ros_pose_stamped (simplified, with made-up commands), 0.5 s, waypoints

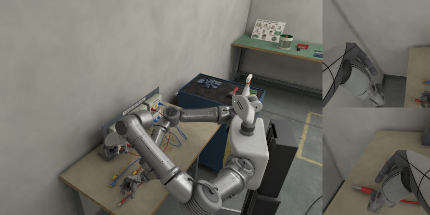R 635 244 34, 22 54 -81, 93 -38 0, 9, tips 17 32 122, 18 69 123, 7 47 80, -11 43 71. L 602 350 462, 5 -17 -98, -96 -29 0, 10, tips 17 -32 122, 18 -70 124, 7 -47 80, -11 -43 71. Base. Camera 245 1027 1171, 20 -81 -54, -97 -24 1
right_pose: {position: {x: 0.6354, y: 0.2443, z: 0.0339}, orientation: {x: -0.790, y: -0.530, z: -0.255, w: 0.172}}
right_gripper: {position: 0.0095}
right_thumb: {thumb_x: 0.0167, thumb_y: 0.0325, thumb_z: 0.1219}
right_index: {index_x: 0.0180, index_y: 0.0691, index_z: 0.1232}
right_middle: {middle_x: 0.0072, middle_y: 0.0473, middle_z: 0.0802}
right_ring: {ring_x: -0.0107, ring_y: 0.0432, ring_z: 0.0711}
left_pose: {position: {x: 0.6019, y: 0.3498, z: 0.4620}, orientation: {x: 0.800, y: -0.593, z: 0.071, w: 0.052}}
left_gripper: {position: 0.0102}
left_thumb: {thumb_x: 0.0166, thumb_y: -0.0319, thumb_z: 0.1219}
left_index: {index_x: 0.0179, index_y: -0.0698, index_z: 0.1238}
left_middle: {middle_x: 0.0068, middle_y: -0.0467, middle_z: 0.0802}
left_ring: {ring_x: -0.0108, ring_y: -0.0435, ring_z: 0.0711}
base: {forward: 0.0000, left: 0.0000, turn_left: 0.000}

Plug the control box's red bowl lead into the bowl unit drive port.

right_pose: {position: {x: 0.6481, y: 0.2646, z: 0.0066}, orientation: {x: -0.791, y: -0.527, z: -0.257, w: 0.172}}
right_gripper: {position: 0.0093}
right_thumb: {thumb_x: 0.0165, thumb_y: 0.0329, thumb_z: 0.1219}
right_index: {index_x: 0.0178, index_y: 0.0689, index_z: 0.1231}
right_middle: {middle_x: 0.0071, middle_y: 0.0475, middle_z: 0.0804}
right_ring: {ring_x: -0.0107, ring_y: 0.0432, ring_z: 0.0712}
left_pose: {position: {x: 0.6021, y: 0.3497, z: 0.4619}, orientation: {x: 0.800, y: -0.593, z: 0.072, w: 0.052}}
left_gripper: {position: 0.0092}
left_thumb: {thumb_x: 0.0170, thumb_y: -0.0311, thumb_z: 0.1218}
left_index: {index_x: 0.0181, index_y: -0.0697, index_z: 0.1235}
left_middle: {middle_x: 0.0067, middle_y: -0.0469, middle_z: 0.0805}
left_ring: {ring_x: -0.0108, ring_y: -0.0438, ring_z: 0.0718}
base: {forward: -0.0003, left: 0.0001, turn_left: -0.001}
